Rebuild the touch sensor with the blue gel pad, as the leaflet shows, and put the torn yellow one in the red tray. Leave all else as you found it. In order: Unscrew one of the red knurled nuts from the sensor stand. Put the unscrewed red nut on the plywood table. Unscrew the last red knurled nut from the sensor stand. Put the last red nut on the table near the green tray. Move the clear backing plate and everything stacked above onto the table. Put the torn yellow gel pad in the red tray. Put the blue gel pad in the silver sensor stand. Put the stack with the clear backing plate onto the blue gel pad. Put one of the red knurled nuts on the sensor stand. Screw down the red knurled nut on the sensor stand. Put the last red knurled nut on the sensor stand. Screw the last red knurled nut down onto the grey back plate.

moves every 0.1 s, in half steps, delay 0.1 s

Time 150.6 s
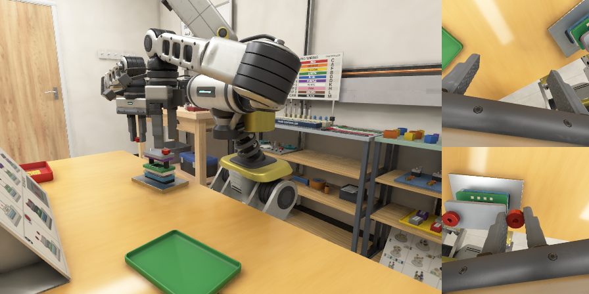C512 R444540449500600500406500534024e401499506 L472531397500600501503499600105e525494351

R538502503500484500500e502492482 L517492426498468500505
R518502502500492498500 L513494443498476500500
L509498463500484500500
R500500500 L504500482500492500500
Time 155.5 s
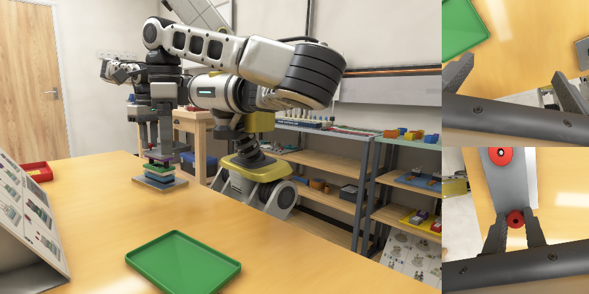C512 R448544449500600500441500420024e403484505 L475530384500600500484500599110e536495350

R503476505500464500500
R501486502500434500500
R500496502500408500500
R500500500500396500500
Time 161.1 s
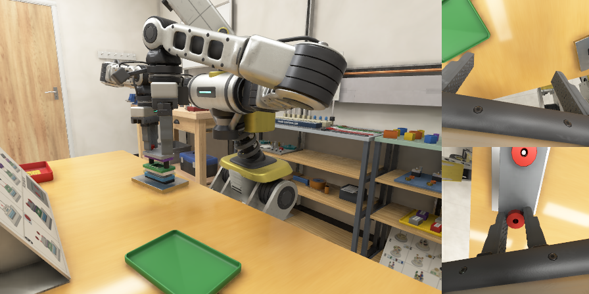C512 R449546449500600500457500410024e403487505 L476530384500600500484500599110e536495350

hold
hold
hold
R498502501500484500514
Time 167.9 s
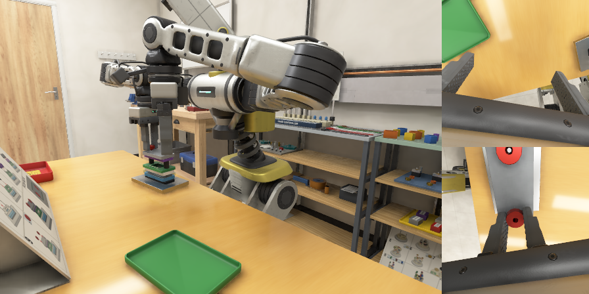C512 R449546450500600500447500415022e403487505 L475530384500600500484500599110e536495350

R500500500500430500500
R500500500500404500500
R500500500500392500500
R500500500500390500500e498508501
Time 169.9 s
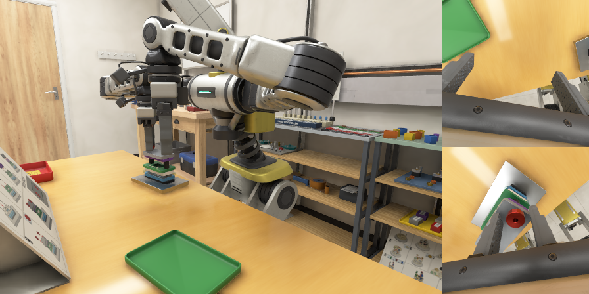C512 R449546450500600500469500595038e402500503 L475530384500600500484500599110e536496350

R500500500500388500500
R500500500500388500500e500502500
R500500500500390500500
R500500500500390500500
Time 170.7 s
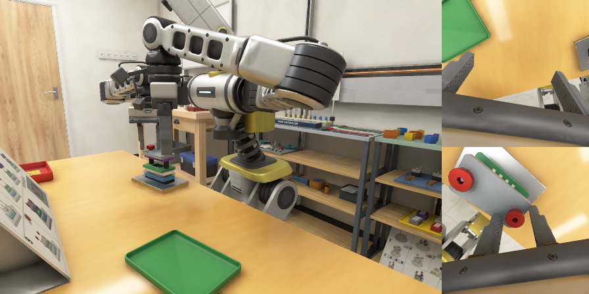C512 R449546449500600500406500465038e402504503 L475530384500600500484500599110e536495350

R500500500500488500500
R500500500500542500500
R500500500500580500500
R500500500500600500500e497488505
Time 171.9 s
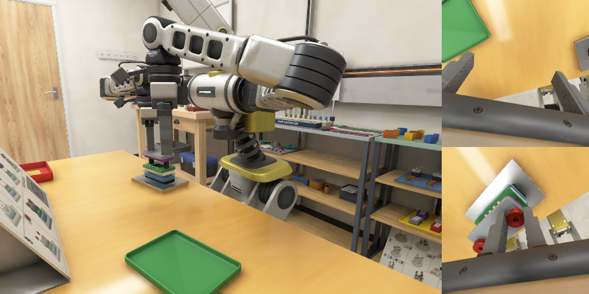C512 R449546450500600500481500598023e402500503 L475530384500600500484500599110e536495350

R500500500500608500500
R500500500500608500500
R500500500500610500500
R500500500500610500500
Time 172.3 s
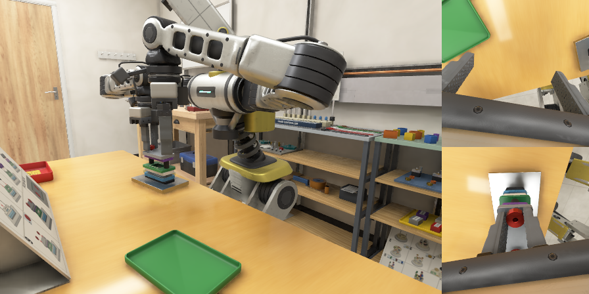C512 R449546449500600500558500581023e402498504 L475530384500600500484500599110e536495350

R500500500500608500500e502486500
R500500502500608500500
R500500502500608500500
R500500500500608500500
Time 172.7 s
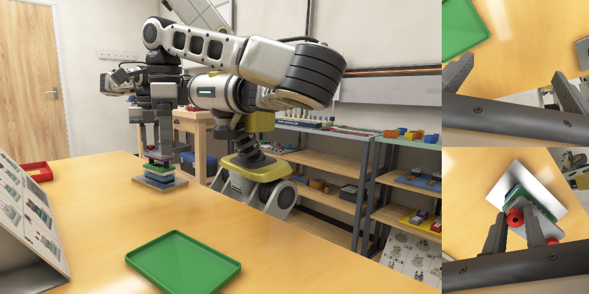C512 R449546449500600500599500513023e402496504 L475530384500600500484500599110e536495350

R500500500500608500500e501482502
R500500500500608500500
R500500500500610500500
R500500500500610500500
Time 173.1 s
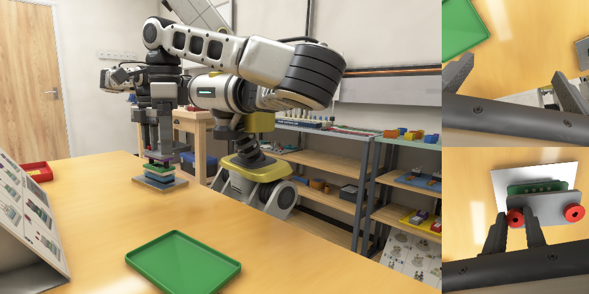C512 R449546449500600500577500436023e402493505 L475530384500600500484500599110e536496350

R500500500500608500500
R500500500500608500500
R500498500500608500500e501482502
R500498500500606500500
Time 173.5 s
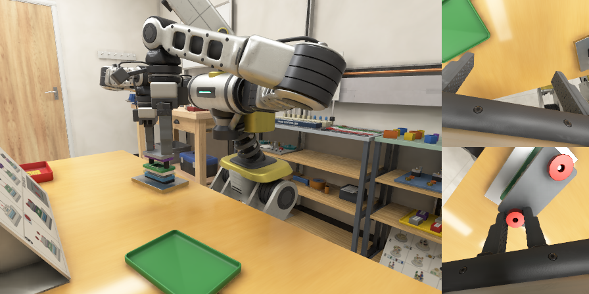C512 R449546450500600500506500400023e402491505 L475530384500600500484500599110e536496350

R500498500500590500500
R500498500500570500500
R500498500500540500500
hold
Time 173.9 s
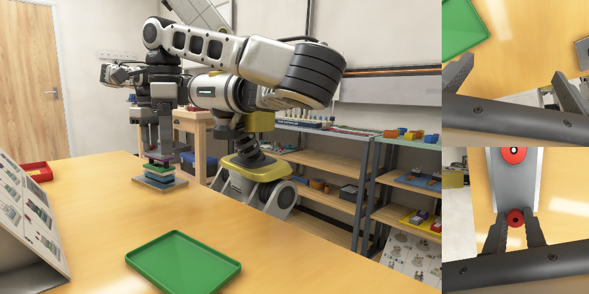C512 R449546450500600500448500415023e403488505 L475530384500600500484500599110e536495350

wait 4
R500496500
hold
hold
R500496500500484500515
R500496500500462500500
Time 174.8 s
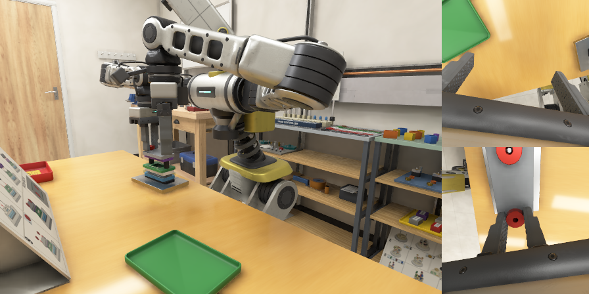C512 R449546450500600500447500415023e403488505 L475530384500600500484500599110e536495350

R500498500500432500500
R500502500500404498500e500506500
R500502500500392500500
R500500502500390500500
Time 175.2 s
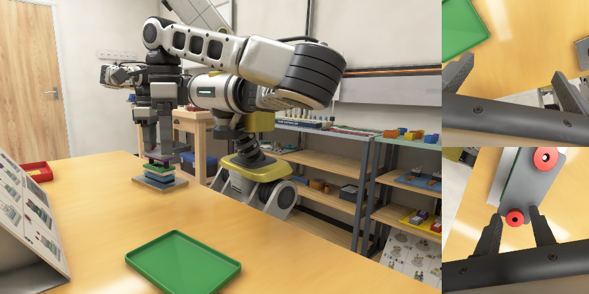C512 R449546449500600500502500400038e402489505 L475530384500600500484500599110e536495350

R501500502502390500500
R500500500500390500500
R500500498500390500500
R500500500500390500500
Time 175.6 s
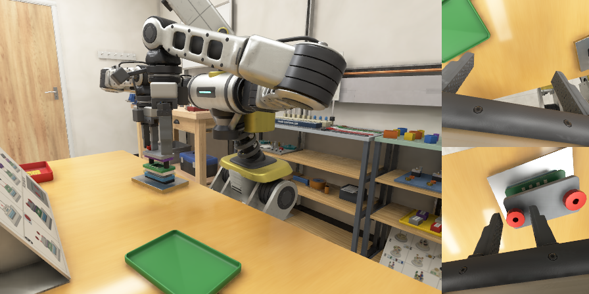C512 R449546450501600500575500434038e402492505 L475530384500600500484500599110e536495350

R500500500500388500500
R500500500500388500500e501506496
R500500500500390500500
R500500500500390500500
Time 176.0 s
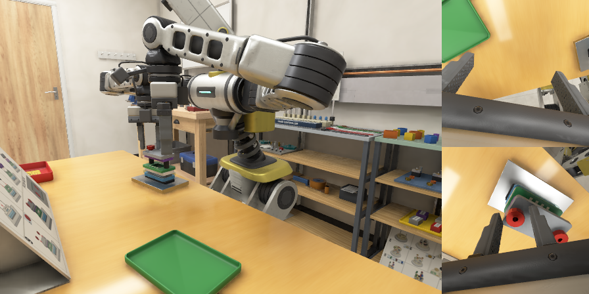C512 R449546450500600500599500512038e402495504 L475530384500600500484500599110e536495350

R500502500500390500500
R500500500500390502500
R500500500500390502500
R500500500500390500500
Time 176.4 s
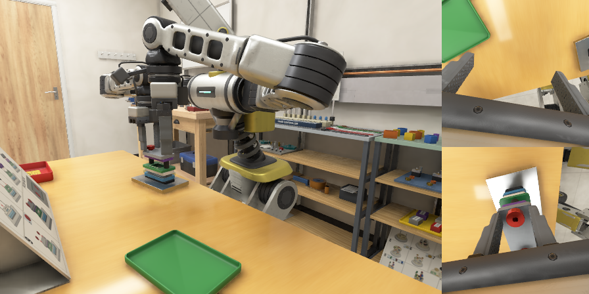C512 R449546450500600500558500581038e402498503 L475530384500600500484500599110e536495350

R500500500500390500500e500504500
R500500500500390500500
R500500500500390500500
R500500500500390500500
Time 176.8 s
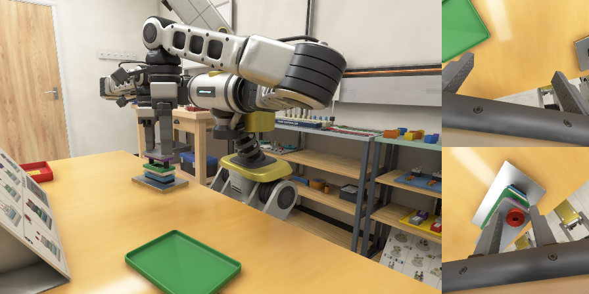C512 R449546450500600500479500598038e402500503 L475530384500600500484500599110e536495350

R500500500500388500500
R500500500500388500500
R498500500500390500500
R500500500500390500500e498500501
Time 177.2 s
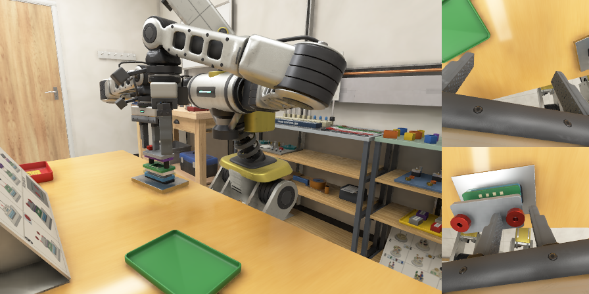C512 R449546450500600500413500550038e402502503 L475530384500600500484500599110e536495350

R500500500500390500500
R500500500500394500500
R500500500500408500500
R500500500500434500462
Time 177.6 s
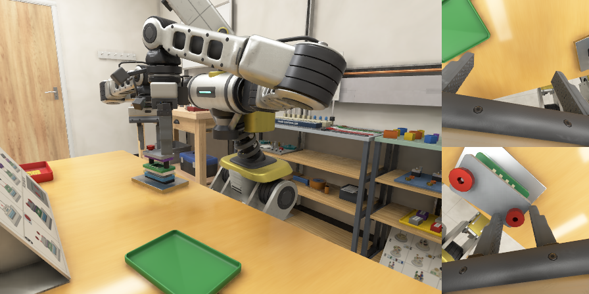C512 R449546449500600500404500472038e402503503 L475530384500600500484500599110e536495350

R500500500500488500500
R500500500500542500500
R500500500500580500500
R500500500500600500500
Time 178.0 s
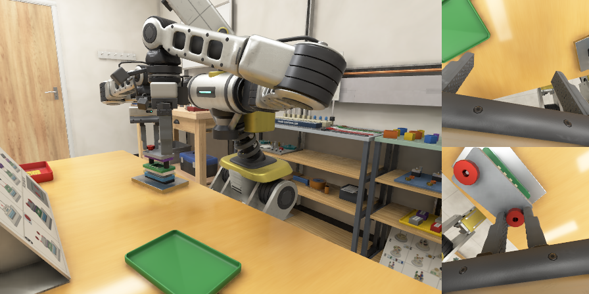C512 R449546450500600500403500476024e402504503 L475530384500600500484500599110e536495350

R500500500500608500500
R500500500500608500500e497490503
R500500500500608500500
R500500500500608500500
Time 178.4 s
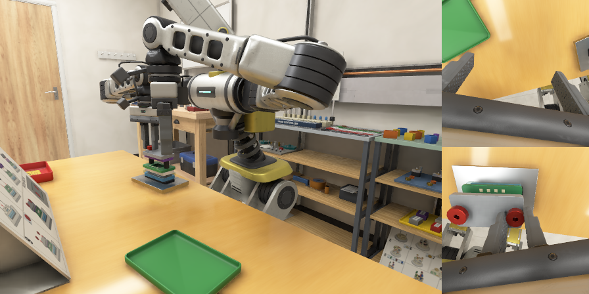C512 R449546450500600500415500553024e402503503 L475530384500600500484500599110e536495350

R500500500500610500500
R500500500500610500500e499484504
R500500500500608500500
R500500500500608500500
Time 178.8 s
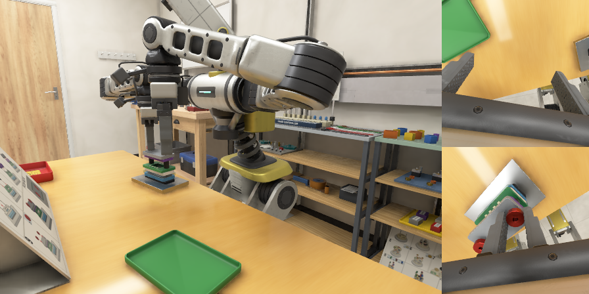C512 R449546450500600500481500598024e402500503 L475530384500600500484500599110e536495350

R500500500500608500500
R500500500500608500500
R500500500500608500500
R500500500500610500500
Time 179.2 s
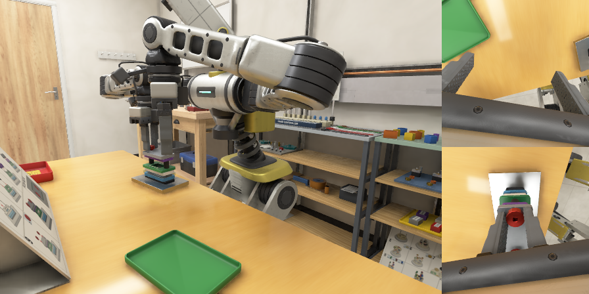C512 R449546450500600500558500581024e402498503 L475530384500600500484500599110e536495350

R500500500500610500500e502486500
R500500500500608500500
R500500500500608500500
R500500500500608500500
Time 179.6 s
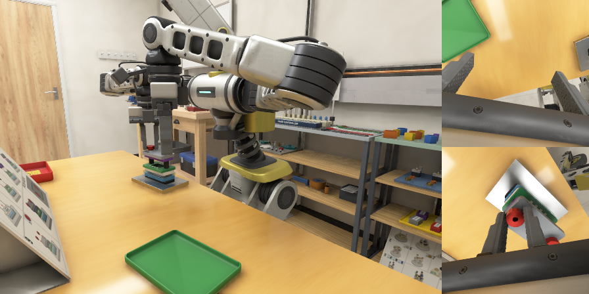C512 R449546450500600500599500513024e402496504 L475530384500600500484500599110e536495350

R500500500500608500500e501482502
R500500500500608500500
R500500500500610500500
R500498500500610500500
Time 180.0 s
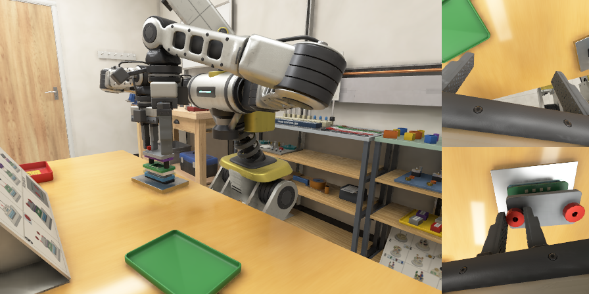C512 R449546450500600500577500436024e402493504 L475530384500600500484500599110e536495350

R500498500500608500500
R500498500500608500500
R500498500500608500500e504480501
R500498500500606500500
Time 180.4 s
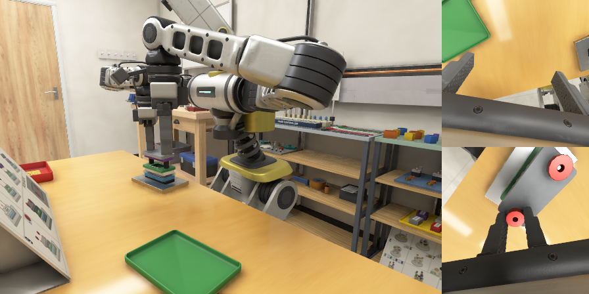C512 R449546450500600500506500400024e402491505 L475530384500600500484500599110e536495350

R500498500500590500500
R500498500500570500500
R500498500500540500500
hold
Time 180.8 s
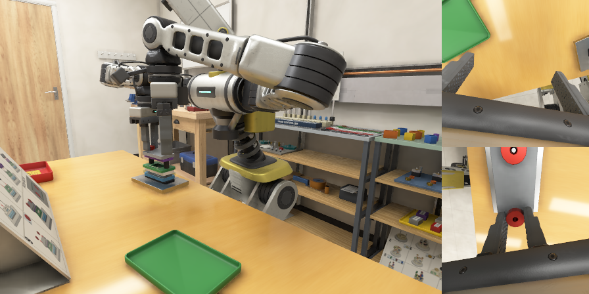C512 R449546450500600500448500415024e403488505 L475530384500600500484500599110e536495350

hold
R500498500500484500514
R500498500500462500500
R500500500500430500500
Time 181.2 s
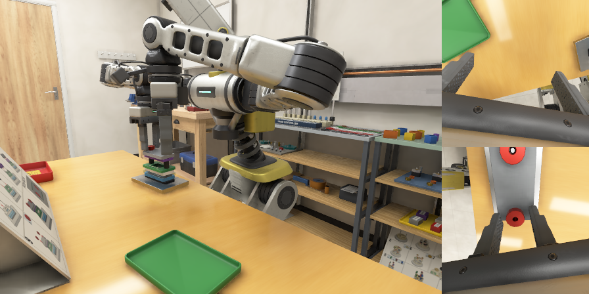C512 R449546450500600500453500412038e403488505 L475530384500600500484500599110e536495350

R500502500500404500500
R500502500500392500500
R500500500500390500500e501508496
R500500502502390500500
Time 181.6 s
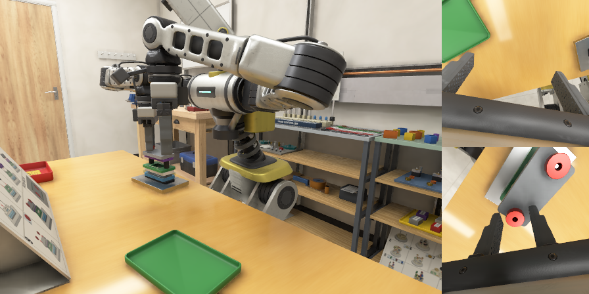C512 R449546449500600499523499403038e402491505 L475530384500600500484500599110e536495350

R500500500500390500500
R500500500500390500500
R500500500500390500500
R500500500500388500500
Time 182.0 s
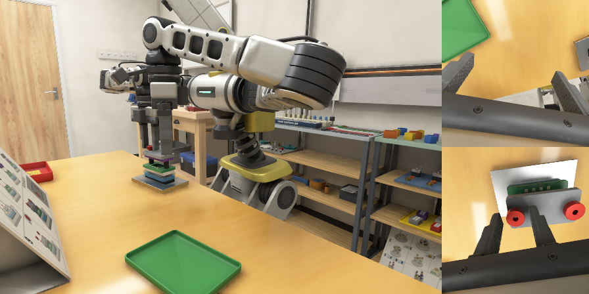C512 R449546450500600500587500451038e402493505 L475530384500600500484500599110e536495350

R500500500500388500500e500504498
R500502500500390500500
R500500500500390500500
R500500500500390500500
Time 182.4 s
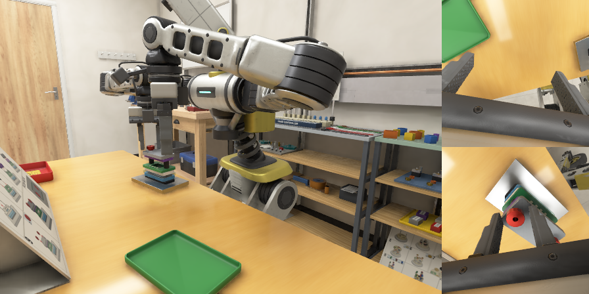C512 R449546450500600500595499532038e402496504 L475530384500600500484500599110e536495350

R500500500500390500500
R500500500500390502500
R500500500500390502500
R500500500500390500500
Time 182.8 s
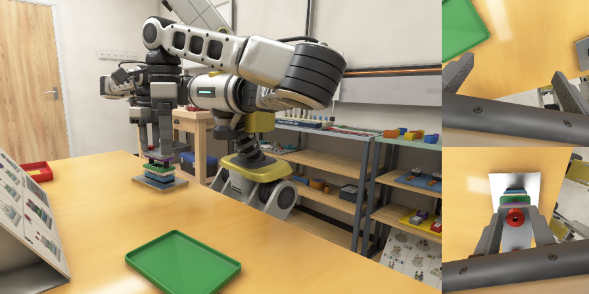C512 R449546450500600500540500592038e402499503 L475530384500600500484500599110e536495350

R500500500500390500500e500504500
R500500500500390500500
R500500500500390500500
R500500500500390500500
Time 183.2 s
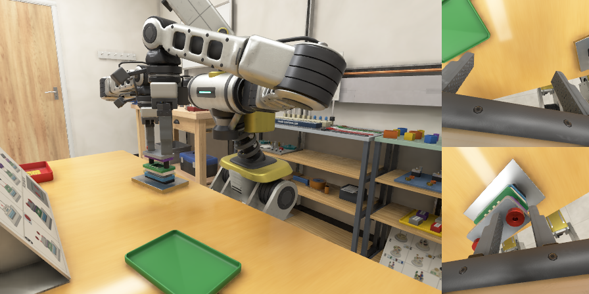C512 R449546450500600500459500591038e402500503 L475530384500600500484500599110e536496350

R500500500500388500500
R500500500500388500500
R500500500500390500500e500504500
R500500500500390500500
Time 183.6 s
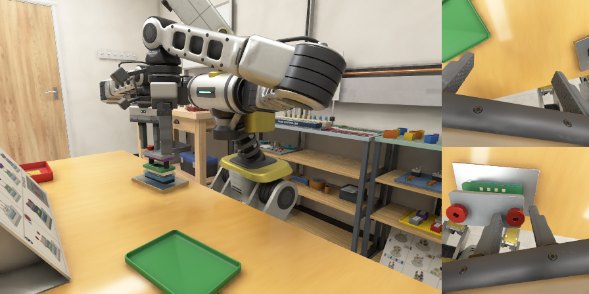C512 R449546450500600500405500531038e402503503 L475530384500600500484500599110e536496350

R500500500500394500500
R500500500500410500500
R500500500500434500462
R500500500500488500500
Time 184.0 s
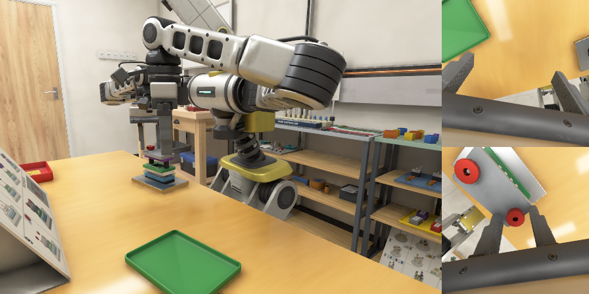C512 R449546450500600500408500460038e402504503 L475530384500600500484500599110e536495350

R500500500500542500500
R500500500500580500500
R500500500500600500500e497488505
R500500500500608500500
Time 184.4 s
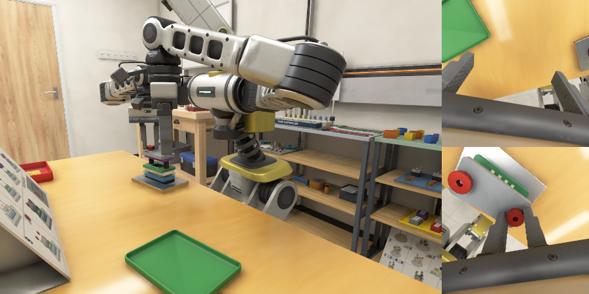C512 R449546450500600500400500495024e402504503 L475530384500600500484500599110e536495350

R500500500500610500500
R500500500500610500500
R500500500500610500500
R500500500500610500500
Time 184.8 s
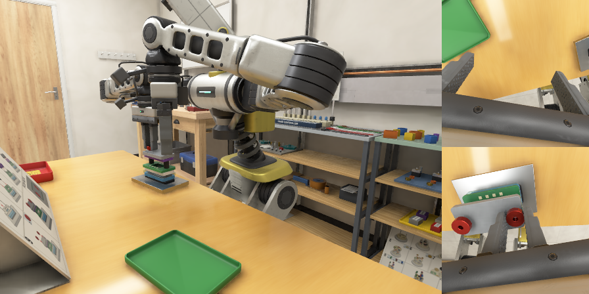C512 R449546450500600500429500570024e402502503 L475530384500600500484500599110e536495350

R500500500500610500500e499484504
R500500500500610500500
R500500500500610500500
R500500500500610500500
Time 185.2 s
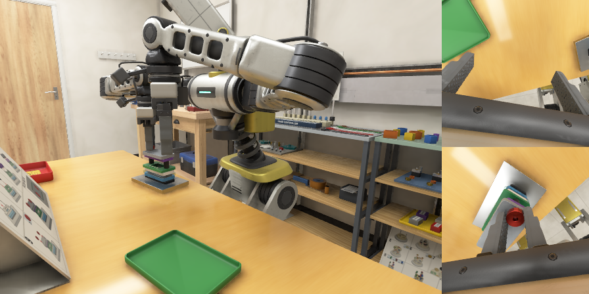C512 R449546450500600500514500599024e402499503 L475530384500600500484500599110e536496350

R500500500500610500500
R500500500500612500500
R500500500500612500500
R500500500500610500500e502486500
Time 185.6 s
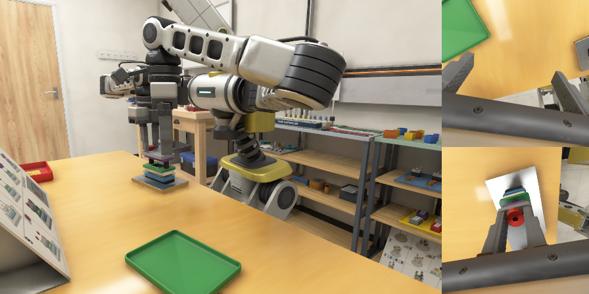C512 R449546450500600500583500556024e402498504 L475530384500600500484500599110e536495350

R500500500500610500500
R500500500500610500500
R500500500500610500500
R500500500500610500500e501482502
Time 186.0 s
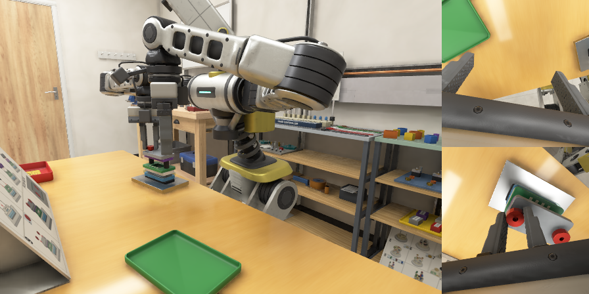C512 R449546450500600500599500487024e402496504 L475530384500600500484500599110e536495350

R500500500500606500500
R500500500500592500500
R500500500500580500500
R500500500500572500500
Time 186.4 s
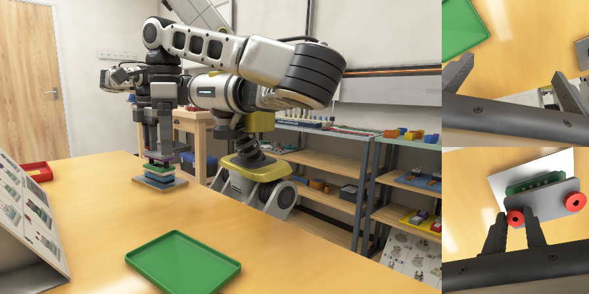C512 R449546450500600500559500419024e402492505 L475530384500600500484500599110e536495350

R500500500500568500500
R500500500500560500500
R500498500500546500500
R500498500500526500500
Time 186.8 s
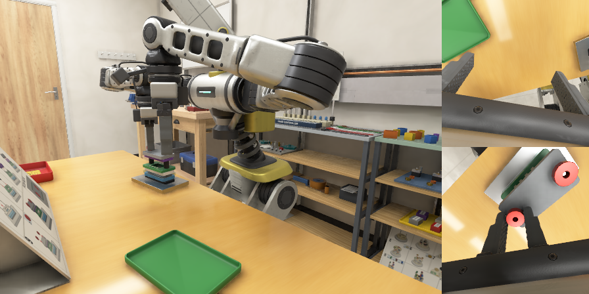C512 R449546450500600500523500403024e402491505 L475530384500600500484500599110e536495350

hold
hold
R500500500500528500500
R500500500500554500500
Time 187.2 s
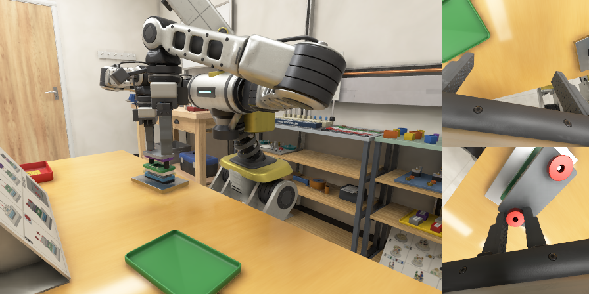C512 R449546450500600500514500401023e402491505 L475530384500600500484500599110e536495350

R500500500500564500500e501484504
R500500500500562500500
R500500500500540500500
hold
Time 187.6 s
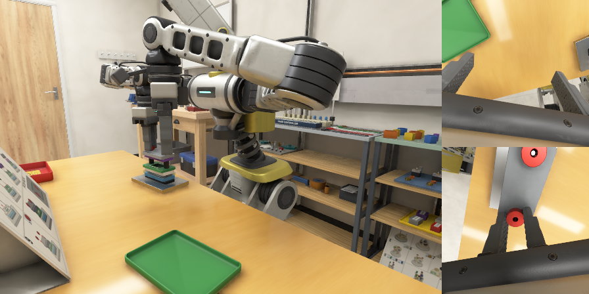C512 R449546450500600500470500405022e402489505 L475530384500600500484500599110e536495350

hold
hold
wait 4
R500502500500486500516
R500502500500464500500
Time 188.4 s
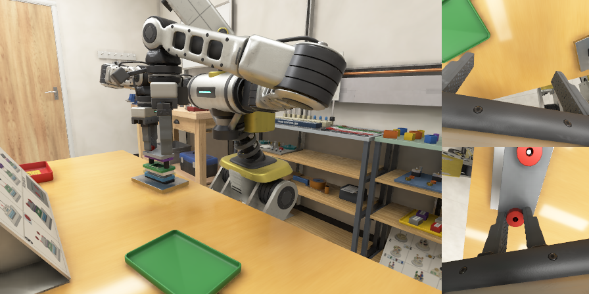C512 R449546449500600500469500405022e402489505 L475530384500600500484500599110e536495350

R500500500500432500500
R500500500500406500500
R500500500500394500500
R500500500500390500500
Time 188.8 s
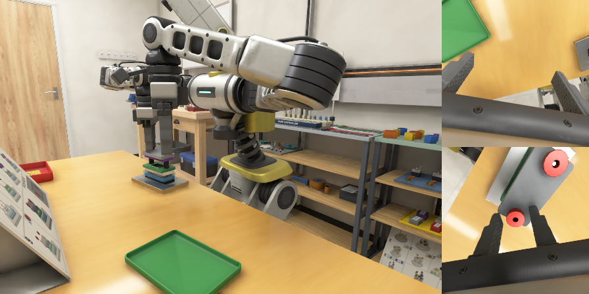C512 R449546450500600500516500401038e402491505 L475530384500600500484500599110e536495350

R500500500500390500500
R500500500500394500500e501506496
R500500500500408500500
R500500500500434500462
